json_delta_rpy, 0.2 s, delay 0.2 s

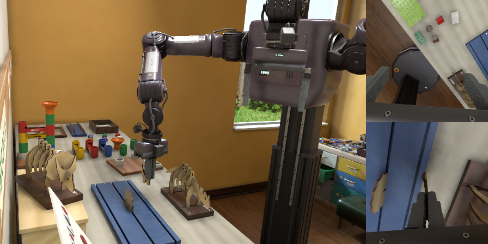R 424 -269 96, 0 0 -100, -100 -2 0, 3. L 442 158 413, -1 0 -100, 50 -87 -1, 110. Camera 1110 506 512, -71 -67 -21, -69 72 7

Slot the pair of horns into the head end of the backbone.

{"right": {"position": {"x": -10.8, "y": 26.7, "z": 12.4}, "rotation": {"roll": 0.0, "pitch": -0.1, "yaw": 8.4}, "grip": 0.00}, "left": {"position": {"x": -0.1, "y": 0.4, "z": 0.0}}}
